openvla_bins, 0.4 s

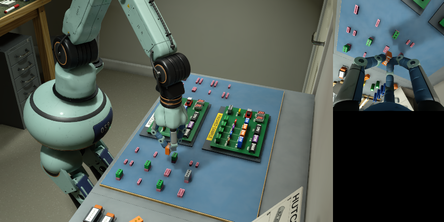R 11 101 1118, -1 82 57, 94 20 -28, 6, tips 0 -15 145, 5 8 142, -5 8 142. Base. Camera 1684, 1 -83 -56

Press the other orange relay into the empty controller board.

139 85 177 128 127 127 66 128 128 128 128 128 128 128 128 128 128 128 128
